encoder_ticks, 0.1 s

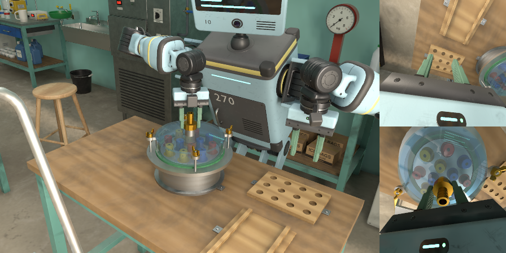R joints 138 13 -95 101 -69 86 40, 417 8 1050, 0 0 -100, -72 70 0, 44. L joints 130 70 -79 105 -78 111 -134, 440 400 1093, 0 -1 -100, 14 -99 1, 46. Torso joints 413. Base. Camera 1208 618 1522, -71 -55 -43, -62 79 1
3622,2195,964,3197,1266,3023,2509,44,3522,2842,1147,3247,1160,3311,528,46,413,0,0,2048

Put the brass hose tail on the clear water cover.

3648,2193,934,3196,1287,2998,2803,31,3521,2841,1147,3247,1159,3310,529,46,413,0,0,2048
